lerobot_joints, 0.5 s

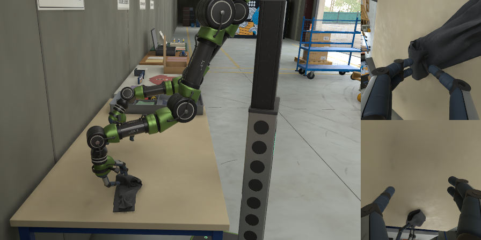R joints -24 26 54 31 -49 151, 581 81 912, -16 17 -97, -72 -69 0, 110, tips 0 -64 145, 12 63 147, -12 63 147. L joints 35 13 67 2 -83 -146, 418 386 883, -24 -64 -72, 25 68 -69, 31, tips 0 25 146, 12 -23 147, -12 -23 147. Torso joints 803. Base. Camera -188 1463 1556, 29 -90 -32, -95 -31 2
{"right_j1.pos": -23.9, "right_j2.pos": 26.0, "right_j3.pos": 54.4, "right_j4.pos": 31.0, "right_j5.pos": -48.7, "right_j6.pos": 151.1, "right_grip.pos": 87, "right_thumb_x.pos": 0.0, "right_thumb_y.pos": -63.8, "right_thumb_z.pos": 145.5, "right_index_x.pos": 11.5, "right_index_y.pos": 62.8, "right_index_z.pos": 146.6, "right_middle_x.pos": -11.5, "right_middle_y.pos": 62.8, "right_middle_z.pos": 146.8, "left_j1.pos": 35.0, "left_j2.pos": 13.2, "left_j3.pos": 67.4, "left_j4.pos": 1.9, "left_j5.pos": -83.4, "left_j6.pos": -145.8, "left_grip.pos": 25, "left_thumb_x.pos": 0.0, "left_thumb_y.pos": 25.0, "left_thumb_z.pos": 145.6, "left_index_x.pos": 11.5, "left_index_y.pos": -23.3, "left_index_z.pos": 146.7, "left_middle_x.pos": -11.5, "left_middle_y.pos": -23.4, "left_middle_z.pos": 146.5, "t1.pos": 803.2, "forward.pos": 0.0, "left.pos": 0.0, "turn_left.pos": 0.0}

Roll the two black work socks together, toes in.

{"right_j1.pos": -23.9, "right_j2.pos": 26.0, "right_j3.pos": 54.4, "right_j4.pos": 31.0, "right_j5.pos": -48.7, "right_j6.pos": 151.1, "right_grip.pos": 87, "right_thumb_x.pos": 0.0, "right_thumb_y.pos": -64.5, "right_thumb_z.pos": 145.3, "right_index_x.pos": 11.5, "right_index_y.pos": 63.2, "right_index_z.pos": 146.6, "right_middle_x.pos": -11.5, "right_middle_y.pos": 63.2, "right_middle_z.pos": 146.7, "left_j1.pos": 29.5, "left_j2.pos": 4.2, "left_j3.pos": 82.4, "left_j4.pos": -6.4, "left_j5.pos": -79.6, "left_j6.pos": -138.4, "left_grip.pos": 46, "left_thumb_x.pos": 0.0, "left_thumb_y.pos": 37.7, "left_thumb_z.pos": 145.5, "left_index_x.pos": 11.5, "left_index_y.pos": -36.7, "left_index_z.pos": 146.6, "left_middle_x.pos": -11.5, "left_middle_y.pos": -36.7, "left_middle_z.pos": 146.4, "t1.pos": 803.2, "forward.pos": 0.0, "left.pos": -0.2, "turn_left.pos": 0.0}
